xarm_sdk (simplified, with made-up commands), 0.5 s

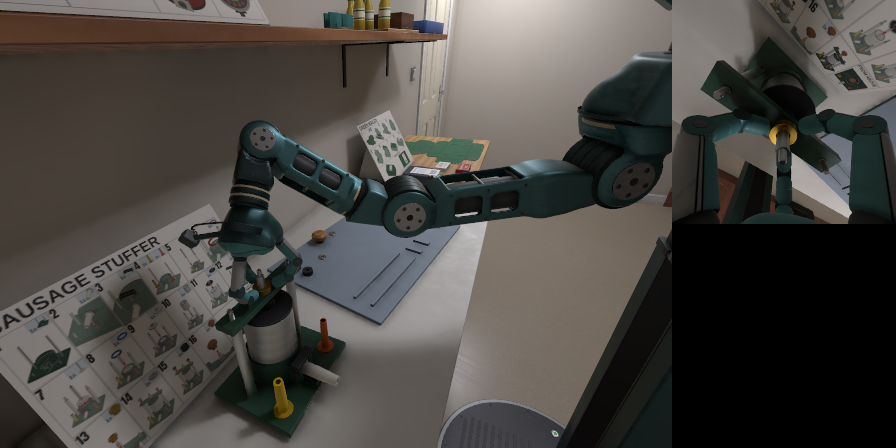R 571 345 1052, 0 0 -100, 21 -98 0, 37, tips 0 -27 136, 23 14 137, -23 13 136. Base. Camera 238 673 1414, 42 -77 -47, -89 -46 -5
arm.set_servo_cartesian([571.3, 345.0, 1051.8, -179.8, 0.0, 12.1])
arm.set_gripper_position(215)
arm.move_thumb(0.0, -26.8, 136.1)
arm.move_index(23.4, 13.5, 136.6)
arm.move_middle(-23.4, 13.5, 136.2)
base.move(0.0, 0.0, 0.0)

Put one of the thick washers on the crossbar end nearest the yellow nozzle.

arm.set_servo_cartesian([582.8, 305.5, 1107.5, -179.6, -0.2, 3.0])
arm.set_gripper_position(216)
arm.move_thumb(0.0, -26.8, 136.6)
arm.move_index(23.8, 13.6, 136.5)
arm.move_middle(-23.4, 13.8, 136.2)
